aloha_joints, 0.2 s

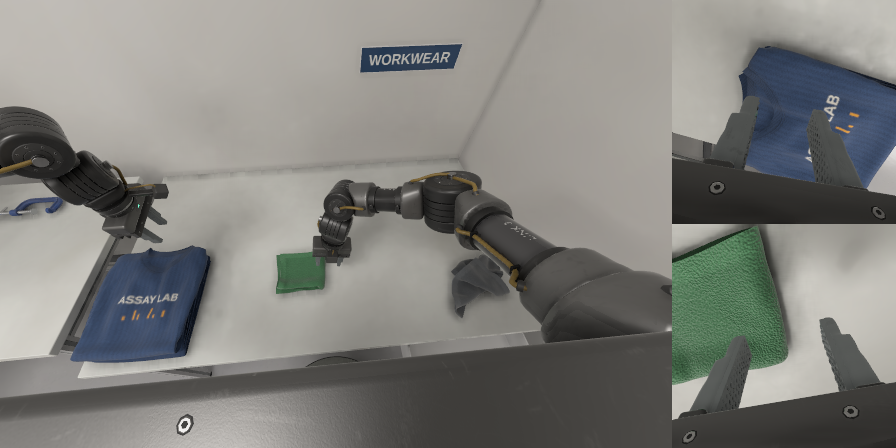R joints 65 4 -100 71 -65 -17 -23, 480 -12 843, -1 12 -99, -5 -99 -12, 57. L joints 107 56 -123 110 -65 -3 52, 496 406 1061, 14 0 -99, -99 -1 -14, 40. Torso joints 885. Base. Head -5 55. Camera 122 -5 1570, 57 -5 -82, -9 -100 0
[1.873, 0.973, -2.145, 1.922, -1.128, -0.060, 0.916, 0.37, 1.130, 0.069, -1.738, 1.243, -1.126, -0.294, -0.404, 0.52, 0.885, 0.000, 0.000, 0.000, -0.086, 0.961]

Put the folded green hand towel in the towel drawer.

[1.873, 0.973, -2.145, 1.921, -1.128, -0.059, 0.914, 0.37, 1.110, 0.002, -1.754, 1.124, -1.084, -0.272, -0.461, 0.52, 0.885, 0.000, 0.000, 0.000, -0.084, 0.960]
